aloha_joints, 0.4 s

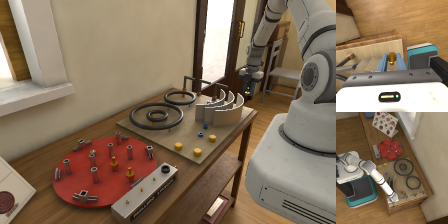R joints 59 53 88 0 38 39, 373 -518 107, 0 -1 -100, -99 14 0, 25. Torso joints 576. Base. Camera 96 593 535, 52 -72 -46, -81 -59 0
[1.028, 0.928, 1.540, 0.000, 0.666, 0.683, 0.22, 0.576, 0.000, 0.000, 0.000]

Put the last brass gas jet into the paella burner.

[0.942, 0.772, 1.677, 0.004, 0.690, 0.438, 0.00, 0.576, 0.000, 0.000, 0.000]
